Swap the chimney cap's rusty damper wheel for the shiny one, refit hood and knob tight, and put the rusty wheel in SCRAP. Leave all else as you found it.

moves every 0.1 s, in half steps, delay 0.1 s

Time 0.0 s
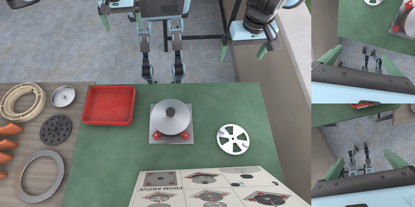C563 R455627391500600499400500499110e379585394 L555627348500600500400500498110e604585406

hold
B505502500
B516508500
B529515500
B538520500
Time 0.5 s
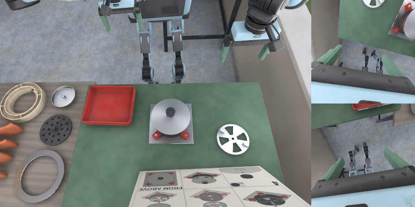C563 R456627388500600499400500499110e381585391 L556626345500600499400500498110e605585403

B539520500
B531516500
B517508500
hold
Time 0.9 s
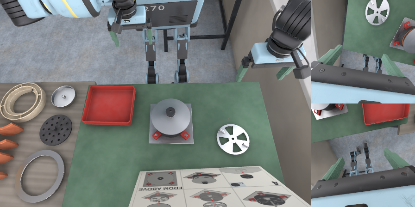C563 R466627370500600500400500499110e389585375 L566627328500600501400500498110e613585387

hold
hold
hold
hold
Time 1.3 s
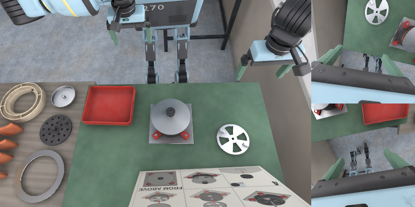C563 R465627372500600499400500499110e389585374 L564626329500600500400500498110e614585386

hold
hold
R505502492500522500460
R511504479500546500460
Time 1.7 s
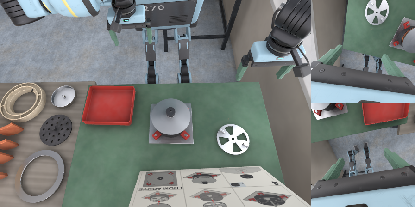C563 R465627371500600499400500502110e389585374 L565627329500600500400500498110e614585386

R518506469500570500460
R521508461500590500464e522480495
R524508456500602500500
R525508454500606500500
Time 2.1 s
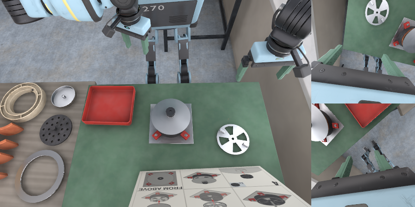C563 R469628364500600500418500557055e393583373 L565627329500600500400500498110e614585386

R524510456498604499500
R524510456498604499500e528482494
R526508457500604500500e533480493
R527510455500606500500e533482493
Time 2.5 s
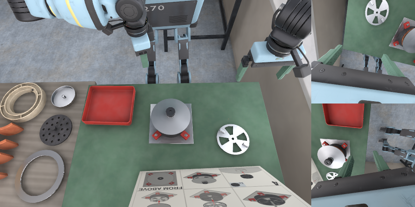C563 R475630354500600500484500599054e399580371 L565627329500600500400500498110e614585386

R525510454499606502500
R524510456499604502500
R524512456498606499500
R525512454498606499500
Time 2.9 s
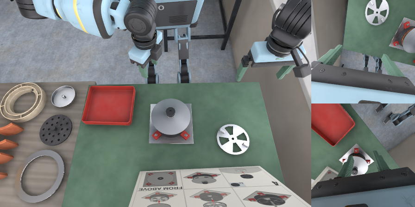C563 R480633344499600500560500580054e407577369 L565627329500600500400500498110e614585386

R525512454499606502500e542486494
R526512457499604502500e544486495
R526512457498604499500e542492494
R525516454498606499500e542498494
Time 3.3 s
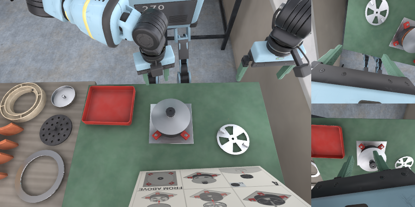C563 R486635334499600500599500511054e416575367 L565627329500600500400500498110e614585386

R523514453499604502500e547500495
R524516456500604500500e548504493
R526516457500604500500e548504496
R524520456500604500500
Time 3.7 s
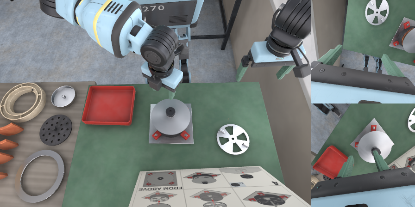C563 R491639324500600500577500436054e426575366 L565627329500600500400500498110e614585386

R524524456499602502500
R522526459499594502500
R517526470497572501500
R512526482498548499500
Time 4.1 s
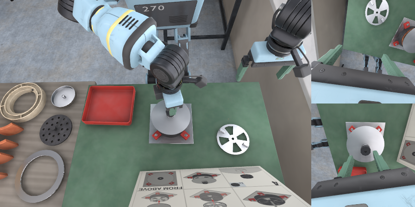C563 R496644315500600500514501401054e438578365 L565627329500600500400500498110e614585386

R505516492500524500500
R501504496
hold
hold
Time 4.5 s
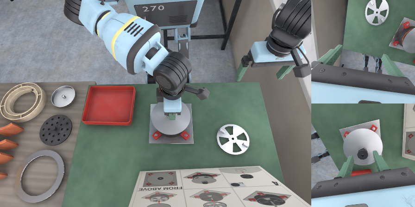C563 R497647313500600500498500400054e441581364 L565627329500600500400500498110e614585386

R496516502498502499491
R493532503
R493538503500502500500
R496532502
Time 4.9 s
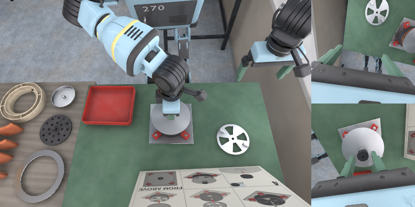C563 R497651313500600500497500400045e440581364 L565627329500600500400500498110e614585386

R499518502
R500506500
hold
hold
R500500500500500500460
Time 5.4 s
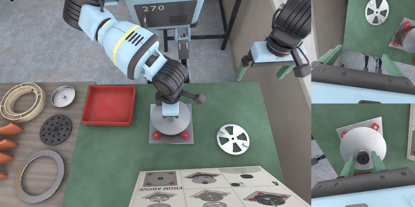C563 R496655314500600500496500400045e440583363 L565627329500600500400500498110e614585386

R500500500500500500460
R500500500500500500461
hold
R500500500500492500500
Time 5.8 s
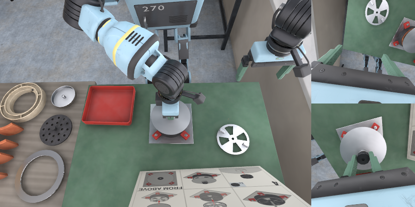C563 R496655314500600500496500400033e440583363 L565627329500600500400500498110e614585386

R500500500500454500500
R500500500500412500500
R500500500500392500500
R501500498500388500500
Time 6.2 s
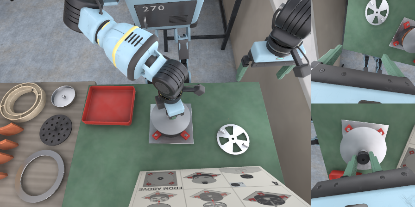C563 R496655314500600500540500408033e439585362 L565627329500600500400500498110e614585386

R501500498500392500500e495512497
R501500498500392500500
R501500498500390500500
R501500498500390500500
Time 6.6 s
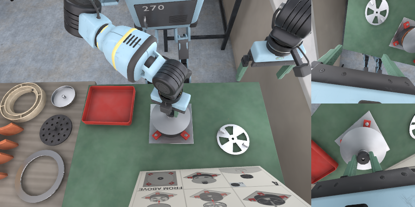C563 R496655314500600500595500469033e437588361 L565627329500600500400500498110e614585386

R501500498500392500500
R503500499500390500500
R504500498500390500500e504506498
R504500498500392500500
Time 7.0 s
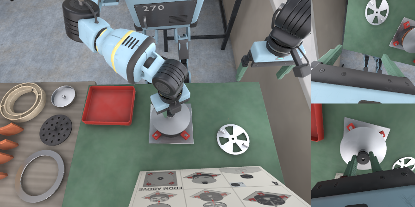C563 R496655314500600500587500550033e436591360 L565627329500600500400500498110e614585386

R504498498500390500500
R504498498500390500500
R506498499501390498500
R506498499501390498500
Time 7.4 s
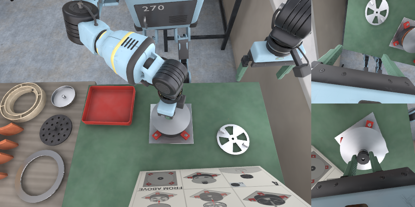C563 R496655314499600500521500598033e435593360 L565627329500600500400500498110e614585386

R504498501500390500500
R504498501500390500500
R504498501501392498500e501506498
R504498501501390498500
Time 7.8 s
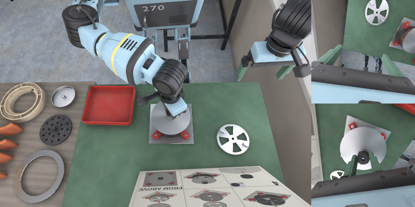C563 R496655314500600499442500581033e434596360 L565627329500600500400500498110e614585386

R504498501500390500500
R504498501500390500500
R504498501500390500500
R504498501500398500500
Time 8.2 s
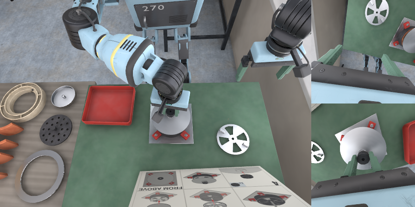C563 R496655314500600499401500511033e434597359 L565627329500600500400500498110e614585386

R503498502500436500500
hold
hold
R503498502500500500500
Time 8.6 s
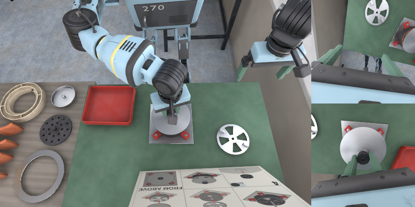C563 R496655314500600499404500473033e434598359 L565627329500600500400500498110e614585386

R503498502500500500511
hold
R502496501500508500500
R500498500502546501500e503490502
R500500500502588501500
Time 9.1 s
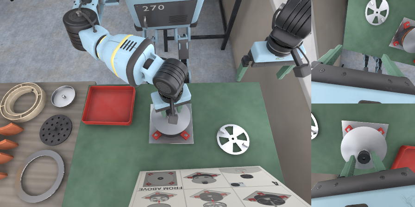C563 R496654314500600499403500475044e434598359 L565627329500600500400500498110e614585386

R500502500500606500500
R500500500498608499500
R500500500500610500500
R500500500500610500500
